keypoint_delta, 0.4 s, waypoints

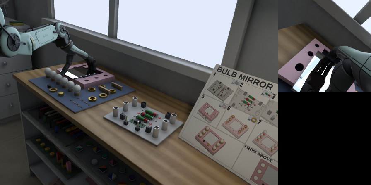R -294 457 1168, 0 100 0, 67 1 74, 115, tips 19 -35 135, 27 145 135, 5 146 136, -16 147 132. Base. Camera 498, 4 43 90, 100 -9 0

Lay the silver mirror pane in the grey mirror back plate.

R501504499499501501499499502t500502502i500499502m500497503r500495503 B500500500
